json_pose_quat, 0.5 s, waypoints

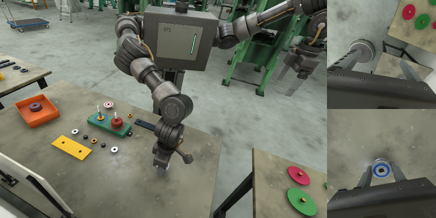R 634 -48 43, 0 0 -100, 93 -37 0, 51. L 441 391 337, 0 0 -100, 96 -28 0, 110. Base. Camera 956 -103 612, -76 7 -65, 0 100 10
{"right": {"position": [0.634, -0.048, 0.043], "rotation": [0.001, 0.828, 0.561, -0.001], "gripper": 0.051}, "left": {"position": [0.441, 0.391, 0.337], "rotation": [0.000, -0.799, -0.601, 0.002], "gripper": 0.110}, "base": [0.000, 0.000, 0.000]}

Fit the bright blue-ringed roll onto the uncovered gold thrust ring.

{"right": {"position": [0.519, -0.195, 0.124], "rotation": [-0.002, 0.828, 0.561, -0.001], "gripper": 0.041}, "left": {"position": [0.440, 0.389, 0.338], "rotation": [0.000, -0.799, -0.601, 0.001]}}
